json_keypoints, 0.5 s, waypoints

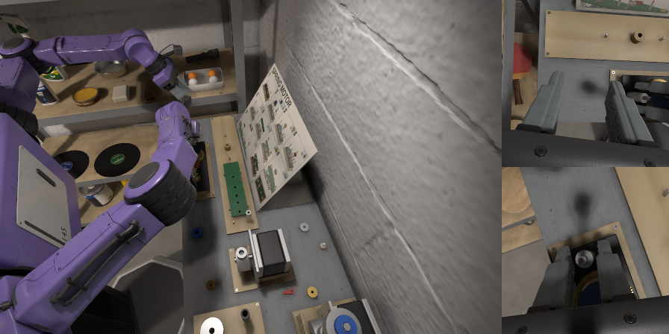R 481 245 86, 23 45 -86, 88 -47 -1, 26. L 523 344 188, 45 -22 -87, -43 -90 0, 44. Base. Camera 374 -417 721, 29 54 -79, 87 -49 -2
{"right": {"points": [454.0, 191.2, 189.5, 460.9, 255.9, 86.0, 501.9, 234.0, 85.5]}, "left": {"points": [469.2, 370.6, 292.0, 509.4, 315.4, 188.2, 537.4, 373.5, 188.2]}, "base": [0.0, 0.0, 0.000]}

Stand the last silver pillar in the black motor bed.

{"right": {"points": [450.4, 166.9, 268.8, 467.0, 229.1, 164.8, 504.6, 200.9, 164.6]}, "left": {"points": [469.2, 370.6, 292.1, 509.4, 315.4, 188.3, 537.3, 373.4, 188.2]}, "base": [-0.1, 0.0, 0.000]}
